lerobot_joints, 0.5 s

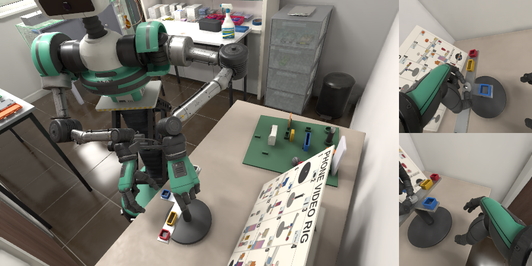R joints 46 -2 -68 90 -4 -77 106, 486 197 83, 21 54 -82, 93 -36 0, 72, tips 15 3 124, 24 90 126, 6 91 125, -10 40 66, -21 39 60. L joints 83 74 -86 113 50 -66 67, 522 327 134, 0 -1 -100, -95 -32 0, 12, tips 17 -27 106, 17 -65 108, 6 -44 68, -10 -41 61, -22 -40 55. Torso joints 269. Base. Camera 869 475 721, -72 -14 -68, -7 99 -12
{"right_j1.pos": 45.5, "right_j2.pos": -1.6, "right_j3.pos": -67.9, "right_j4.pos": 89.5, "right_j5.pos": -3.5, "right_j6.pos": -76.6, "right_j7.pos": 106.2, "right_grip.pos": 75, "right_thumb_x.pos": 14.6, "right_thumb_y.pos": 3.5, "right_thumb_z.pos": 124.3, "right_index_x.pos": 23.6, "right_index_y.pos": 90.3, "right_index_z.pos": 125.5, "right_middle_x.pos": 5.9, "right_middle_y.pos": 90.6, "right_middle_z.pos": 125.2, "right_ring_x.pos": -9.8, "right_ring_y.pos": 40.1, "right_ring_z.pos": 66.1, "right_little_x.pos": -21.4, "right_little_y.pos": 39.3, "right_little_z.pos": 59.6, "left_j1.pos": 83.1, "left_j2.pos": 73.7, "left_j3.pos": -85.9, "left_j4.pos": 112.7, "left_j5.pos": 50.1, "left_j6.pos": -66.0, "left_j7.pos": 67.2, "left_grip.pos": 12, "left_thumb_x.pos": 16.8, "left_thumb_y.pos": -27.4, "left_thumb_z.pos": 106.4, "left_index_x.pos": 17.5, "left_index_y.pos": -64.5, "left_index_z.pos": 108.1, "left_middle_x.pos": 6.4, "left_middle_y.pos": -44.1, "left_middle_z.pos": 68.4, "left_ring_x.pos": -10.1, "left_ring_y.pos": -41.5, "left_ring_z.pos": 61.2, "left_little_x.pos": -21.6, "left_little_y.pos": -40.1, "left_little_z.pos": 55.4, "t1.pos": 268.9, "forward.pos": 0.0, "left.pos": 0.0, "turn_left.pos": 0.0}

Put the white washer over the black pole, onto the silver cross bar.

{"right_j1.pos": 45.5, "right_j2.pos": -1.6, "right_j3.pos": -67.9, "right_j4.pos": 89.5, "right_j5.pos": -3.5, "right_j6.pos": -76.7, "right_j7.pos": 106.2, "right_grip.pos": 75, "right_thumb_x.pos": 14.3, "right_thumb_y.pos": 3.7, "right_thumb_z.pos": 124.5, "right_index_x.pos": 23.6, "right_index_y.pos": 90.5, "right_index_z.pos": 125.5, "right_middle_x.pos": 5.8, "right_middle_y.pos": 90.8, "right_middle_z.pos": 125.2, "right_ring_x.pos": -9.5, "right_ring_y.pos": 40.2, "right_ring_z.pos": 65.7, "right_little_x.pos": -20.7, "right_little_y.pos": 39.3, "right_little_z.pos": 58.8, "left_j1.pos": 83.2, "left_j2.pos": 73.7, "left_j3.pos": -85.9, "left_j4.pos": 112.7, "left_j5.pos": 50.2, "left_j6.pos": -66.1, "left_j7.pos": 67.2, "left_grip.pos": 21, "left_thumb_x.pos": 15.8, "left_thumb_y.pos": -21.0, "left_thumb_z.pos": 106.9, "left_index_x.pos": 16.5, "left_index_y.pos": -72.4, "left_index_z.pos": 108.2, "left_middle_x.pos": 6.4, "left_middle_y.pos": -44.1, "left_middle_z.pos": 70.4, "left_ring_x.pos": -10.1, "left_ring_y.pos": -41.5, "left_ring_z.pos": 62.3, "left_little_x.pos": -21.4, "left_little_y.pos": -40.1, "left_little_z.pos": 56.4, "t1.pos": 268.9, "forward.pos": 0.1, "left.pos": 0.0, "turn_left.pos": 0.0}
